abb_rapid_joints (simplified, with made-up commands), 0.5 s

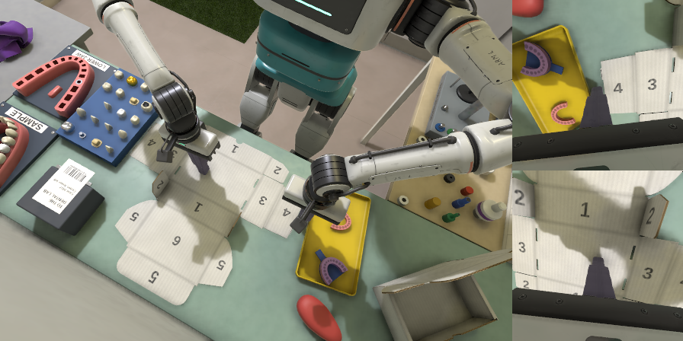R joints 91 29 -106 94 -85 66 -120, 470 -78 835, 0 17 -98, 4 -98 -17, 0. L joints 108 37 -125 101 98 -67 61, 459 215 846, 0 7 -100, 4 -100 -7, 0. Torso joints 342. Camera 705 143 1541, -39 -13 -91, -49 87 9
T_ROB_R: MoveAbsJ [91.4,29.2,-106.0,94.0,-84.9,65.8,-119.5], v10, fine, tool0;
T_ROB_R: g_MoveTo 0.0;
T_ROB_L: MoveAbsJ [107.5,37.1,-125.3,101.4,97.8,-67.1,60.9], v10, fine, tool0;
T_ROB_L: g_MoveTo 0.0;
Set_torso [342.1];

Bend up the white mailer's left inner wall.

T_ROB_R: MoveAbsJ [90.4,29.0,-106.5,93.3,-85.4,65.0,-119.8], v20, fine, tool0;
T_ROB_L: MoveAbsJ [106.0,36.5,-125.4,100.6,97.0,-66.2,61.0], v20, fine, tool0;
Set_torso [341.3];
